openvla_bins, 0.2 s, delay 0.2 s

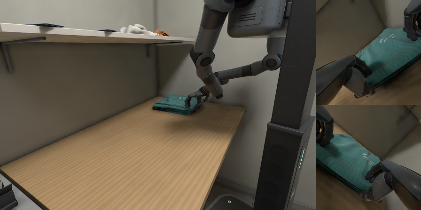R 346 -45 1377, -15 90 41, -83 -34 44, 32, tips 17 23 124, 26 71 125, 6 71 125, -15 70 121. L 242 10 1223, -14 91 40, 84 32 -44, 32, tips 17 -22 124, 26 -71 125, 6 -71 125, -15 -71 121. Base. Camera 1251, -3 -95 -31

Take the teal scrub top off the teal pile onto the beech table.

126 127 129 131 126 133 0 131 150 118 127 114 123 128 119 125 128 124 128 126 127 129 131 126 133 0 131 107 119 126 141 124 128 136 126 128 130 128 128 128 128
